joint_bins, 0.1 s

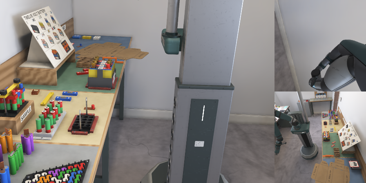R joints 31 30 137 -38 -54, 463 -266 1000, 9 -63 -78, 99 16 -1, 7, tips 16 30 124, 16 60 125, 7 45 65. Torso joints 749. Base. Camera -1537 362 1431, 93 -2 -37, -1 -100 4

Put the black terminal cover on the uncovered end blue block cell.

126 128 128 127 130 0 128 128 128 128 128 128 128 128 128 128 128 128 128
